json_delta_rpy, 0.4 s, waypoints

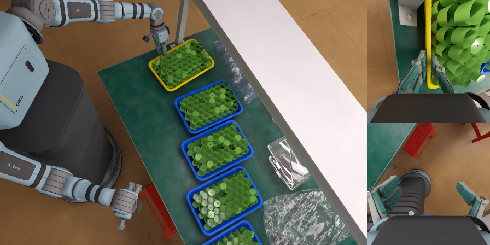R 454 -211 150, 0 0 -100, 0 -100 0, 120. L 357 532 39, 29 -21 -93, 74 -57 36, 11. Camera 547 -257 1219, 1 37 -93, 95 27 11

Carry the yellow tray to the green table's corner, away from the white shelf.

{"right": {"position": {"x": 0.0, "y": -0.3, "z": 0.0}}, "left": {"position": {"x": -68.8, "y": -138.7, "z": 0.3}, "rotation": {"roll": -0.1, "pitch": -0.2, "yaw": 9.3}, "grip": 0.00}}
